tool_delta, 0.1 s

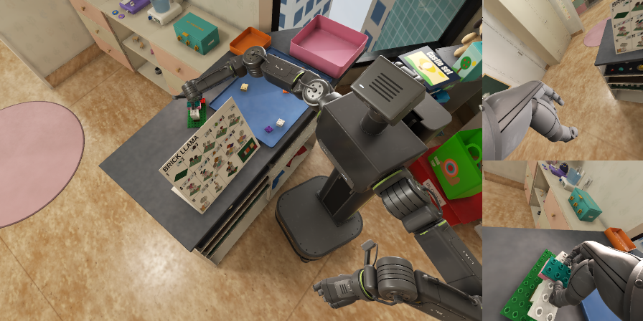R -294 1072 851, -12 98 -13, -3 12 99, 19, tips 14 17 90, 14 59 90, 5 38 53, -9 37 47, -19 35 43. L 181 796 27, 0 100 0, 98 0 21, 30, tips 13 -10 104, 12 -69 105, 5 -37 63, -8 -34 55, -17 -32 50. Base. Camera 1157, -5 89 45, 100 6 0

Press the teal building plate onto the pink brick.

R498498494490489499504t500498500i499504500m500500500r500500500l500500500 L500500500500500500501t499500501i500500500m500500500r500500499l500500500 B500500500
